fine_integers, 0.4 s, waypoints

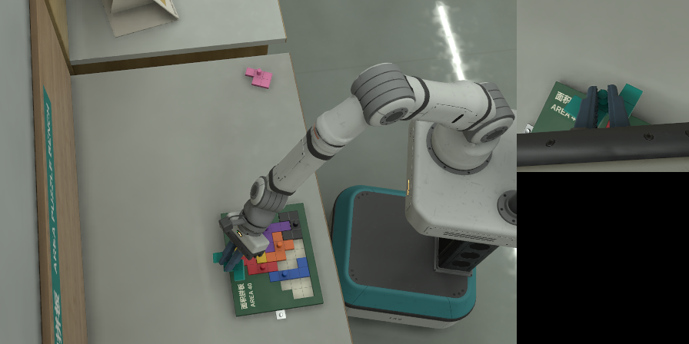R 587 362 82, 33 52 -79, 71 -69 -15, 11. Base. Camera 540 852 1676, 0 -42 -91, -99 -13 6
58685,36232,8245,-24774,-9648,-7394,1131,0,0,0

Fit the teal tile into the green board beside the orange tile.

54591,34545,8334,-28486,-4886,-6322,750,12,0,0
